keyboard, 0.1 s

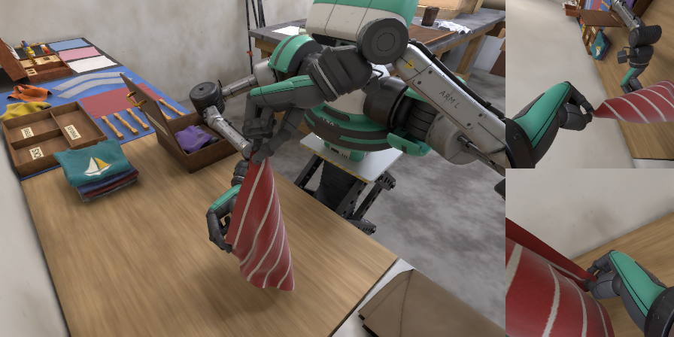R -42 497 357, 25 45 -86, -96 1 -27, 0, tips 15 45 122, 21 55 125, 3 48 121, -10 43 56, -22 42 51. L 10 263 354, -37 82 -44, 77 0 -64, 0, tips 7 -45 122, 17 -49 124, 6 -45 63, -10 -43 56, -22 -42 51. Base. Camera 641, 0 63 78, 100 0 0

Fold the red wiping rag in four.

R> a2 r4 w4 i1 q1 j1 L> r2 s1 k1 e2
